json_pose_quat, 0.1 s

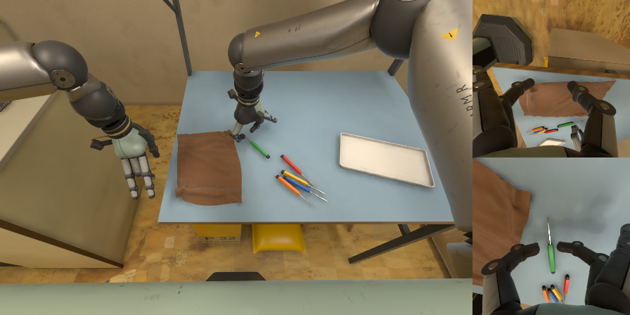R 603 -46 31, 3 -5 -100, 64 -76 5, 25, tips 0 -27 129, 23 103 129, 0 16 131, -23 102 130. L 460 232 71, 0 -18 -98, 100 2 0, 54, tips 0 36 145, 23 -101 131, 0 -36 147, -23 -102 129. Base. Camera 128 1 577, 57 -1 -82, -1 -100 0
{"right": {"position": [0.603, -0.046, 0.031], "rotation": [0.027, 0.939, 0.342, 0.005], "gripper": 0.025, "thumb": [0.000, -0.027, 0.129], "index": [0.023, 0.103, 0.129], "middle": [0.000, 0.016, 0.131], "ring": [-0.023, 0.102, 0.130]}, "left": {"position": [0.460, 0.232, 0.071], "rotation": [0.063, 0.698, 0.710, -0.064], "gripper": 0.054, "thumb": [0.000, 0.036, 0.145], "index": [0.023, -0.101, 0.131], "middle": [0.000, -0.036, 0.147], "ring": [-0.023, -0.102, 0.129]}, "base": [0.000, 0.000, 0.000]}

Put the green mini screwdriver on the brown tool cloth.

{"right": {"position": [0.603, -0.046, 0.030], "gripper": 0.019, "thumb": [0.000, -0.021, 0.129], "index": [0.023, 0.102, 0.130], "middle": [0.000, 0.015, 0.131], "ring": [-0.023, 0.102, 0.129]}, "left": {"position": [0.459, 0.232, 0.071], "thumb": [0.000, 0.037, 0.145], "index": [0.023, -0.104, 0.128], "middle": [0.000, -0.036, 0.146], "ring": [-0.023, -0.102, 0.130]}}
